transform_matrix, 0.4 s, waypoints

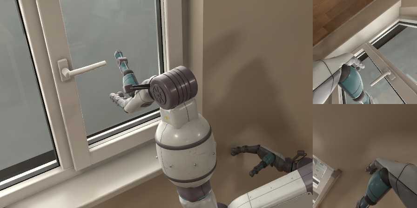R 344 -228 893, 84 53 -5, 54 -84 5, 119, tips 21 -14 152, 30 130 154, 6 130 155. L 709 149 1479, 68 -71 18, -20 6 98, 119, tips 22 14 152, 30 -128 154, 6 -130 154. Camera 362 1039 1999, 22 -81 -54, -97 -23 -6
right matrix: 0.013 0.535 0.845 0.344 0.069 -0.843 0.533 -0.228 0.998 0.051 -0.047 0.893; gripper: 0.119; thumb: 0.021 -0.014 0.152; index: 0.030 0.130 0.154; middle: 0.006 0.130 0.155
left matrix: 0.702 -0.196 0.684 0.709 0.706 0.064 -0.706 0.149 0.095 0.978 0.184 1.479; gripper: 0.119; thumb: 0.022 0.014 0.152; index: 0.030 -0.128 0.154; middle: 0.006 -0.130 0.154

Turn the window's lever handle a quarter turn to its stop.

right matrix: 0.011 0.535 0.845 0.345 0.069 -0.843 0.533 -0.228 0.998 0.052 -0.046 0.894
left matrix: 0.702 -0.198 0.684 0.707 0.705 0.065 -0.706 0.148 0.096 0.978 0.185 1.483; index: 0.030 -0.129 0.154
